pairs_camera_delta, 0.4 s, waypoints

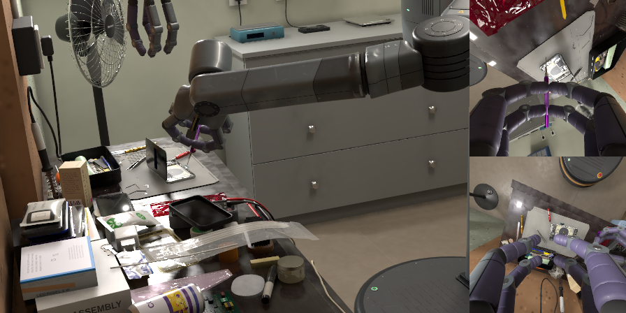R -189 -256 1698, 8 94 32, 63 20 -75, 22, tips 22 -21 176, 22 21 176, -22 20 176, -22 -20 176. L -87 -39 1583, -16 50 85, -95 -32 1, 0, tips 22 9 156, 22 -7 155, -22 -12 157, -22 9 156. Camera 564, -8 -95 -32

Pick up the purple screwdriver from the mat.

R: position x=+31 y=+31 z=-84 rotation rx=+0.1 ry=+0.3 rz=+0.0 grip=+1 thumb thumb_x=+0 thumb_y=-1 thumb_z=+0 index index_x=+0 index_y=+0 index_z=+0 middle middle_x=+0 middle_y=+1 middle_z=+0 ring ring_x=+0 ring_y=+0 ring_z=+0 | L: position x=-4 y=-29 z=-10 rotation rx=+28.1 ry=-20.4 rz=-12.0 grip=+1 thumb thumb_x=+0 thumb_y=-2 thumb_z=-1 index index_x=+0 index_y=+2 index_z=-1 middle middle_x=+0 middle_y=+5 middle_z=-3 ring ring_x=+0 ring_y=-4 ring_z=-2
